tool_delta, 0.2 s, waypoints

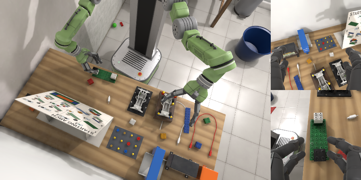R -195 1008 518, 59 78 -20, -32 0 -95, 49, tips 18 -33 146, 18 33 147, -18 33 146, -18 -33 147. L 217 727 174, -46 72 -52, -75 0 66, 126, tips 18 74 147, 18 -74 147, -18 -74 147, -18 74 147. Base. Camera 1088, 5 94 34, 100 -5 0

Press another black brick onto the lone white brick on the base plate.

R498482500500500500501t500500500m500500500r500500500 L500500499i500500500m500500500r500500500
